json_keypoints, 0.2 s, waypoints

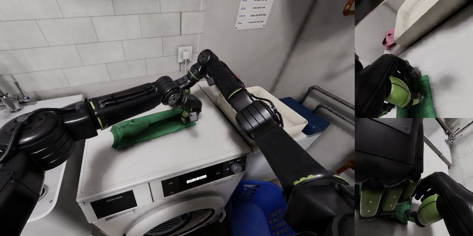R 630 -205 896, 9 4 -100, 8 100 5, 30, tips 15 24 125, 21 69 126, 4 70 125, -12 70 122, -28 72 109. L 530 -219 896, 22 0 -98, -33 94 -7, 30, tips 15 -24 125, 21 -69 125, 4 -69 126, -12 -70 122, -27 -72 109. Base. Head -18 42. Camera 103 -28 1316, 71 -23 -67, -31 -95 0
{"right": {"points": [619.3, -209.9, 1015.6, 627.8, -229.5, 894.9, 632.0, -179.7, 897.4], "thumb": [14.7, 24.4, 124.6], "index": [20.7, 69.1, 125.6], "middle": [4.1, 69.8, 124.8], "ring": [-12.3, 70.0, 121.6], "little": [-27.6, 72.0, 109.1]}, "left": {"points": [504.4, -219.1, 1012.8, 522.1, -195.2, 893.9, 538.6, -242.4, 897.4], "thumb": [15.0, -24.2, 124.9], "index": [21.1, -69.1, 125.1], "middle": [4.2, -69.4, 125.6], "ring": [-12.4, -70.2, 121.6], "little": [-27.5, -72.3, 109.2]}, "base": [0.0, 0.0, 0.000], "head": [-0.315, 0.732]}

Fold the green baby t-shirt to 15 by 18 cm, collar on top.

{"right": {"points": [619.8, -210.7, 1006.0, 628.3, -230.4, 885.2, 632.5, -180.3, 887.9], "thumb": [14.8, 24.1, 124.7], "index": [20.7, 69.3, 125.6], "middle": [4.1, 69.9, 124.6], "ring": [-12.3, 70.0, 121.7], "little": [-27.5, 71.8, 109.1]}, "left": {"points": [504.5, -218.3, 1003.5, 522.3, -194.7, 884.6, 538.6, -241.3, 888.0], "thumb": [15.1, -24.2, 124.9], "index": [21.1, -69.3, 125.1], "middle": [3.5, -69.0, 124.9], "ring": [-12.4, -69.8, 121.7], "little": [-27.4, -71.9, 109.2]}, "base": [-0.1, 0.0, 0.000]}
